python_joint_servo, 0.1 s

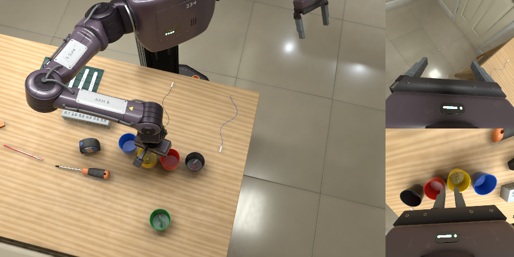R joints 114 54 -120 116 -76 8 19, 419 -243 913, -2 -1 -100, -76 -65 2, 21. L joints 140 9 88 143 84 5 -52, 292 447 1035, 67 0 -74, 14 -98 12, 110. Torso joints 702. Base. Camera 850 -345 2236, -32 18 -93, 45 89 2
right.servo_j([1.985, 0.939, -2.095, 2.032, -1.320, 0.142, 0.333])
right.gripper.move(0.021)
left.servo_j([2.445, 0.157, 1.542, 2.501, 1.463, 0.086, -0.906])
left.gripper.move(0.110)
torso.move(0.702)
base.move(0.000, 0.000, 0.000)

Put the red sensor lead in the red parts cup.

right.servo_j([1.990, 0.755, -2.106, 1.920, -1.276, 0.229, 0.528])
left.servo_j([2.444, 0.160, 1.543, 2.501, 1.463, 0.085, -0.910])
